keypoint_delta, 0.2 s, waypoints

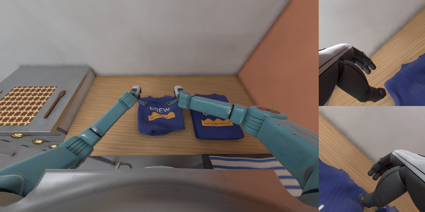R 114 561 476, 0 95 30, 0 -30 95, 46, tips 15 16 125, 21 77 125, 4 77 126. L -139 562 476, 0 95 30, 0 30 -95, 46, tips 15 -16 124, 21 -77 125, 4 -78 125. Base. Head 0 55. Camera 1469, 0 82 57, 100 0 0

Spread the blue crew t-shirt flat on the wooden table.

R501490500500501485500504496t500499499 L500490500500498494500506487t500500500i500499500 B500500500
